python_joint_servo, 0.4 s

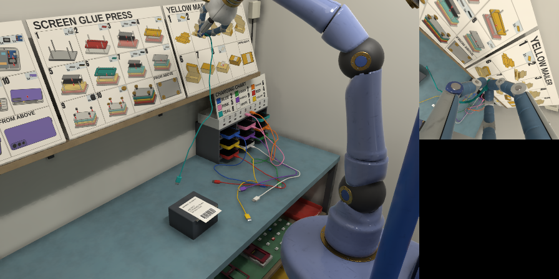R joints 28 7 47 58 -27 72 85, 578 32 589, 75 -14 -64, 16 -91 39, 5, tips 0 -14 146, 5 3 142, -10 6 146. Torso joints 459. Base. Camera -130 816 759, 59 -67 -45, -75 -66 0
arm.servo_j([0.489, 0.116, 0.828, 1.015, -0.478, 1.258, 1.483])
arm.gripper.move(0.005)
arm.move_thumb(0.000, -0.014, 0.146)
arm.move_index(0.005, 0.003, 0.142)
arm.move_middle(-0.010, 0.006, 0.146)
torso.move(0.459)
base.move(0.000, 0.000, 0.000)

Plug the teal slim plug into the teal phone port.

arm.servo_j([0.489, 0.115, 0.828, 1.015, -0.477, 1.258, 1.483])
arm.gripper.move(0.000)
arm.move_thumb(-0.001, -0.003, 0.140)
arm.move_index(0.005, 0.002, 0.142)
arm.move_middle(-0.001, -0.007, 0.138)
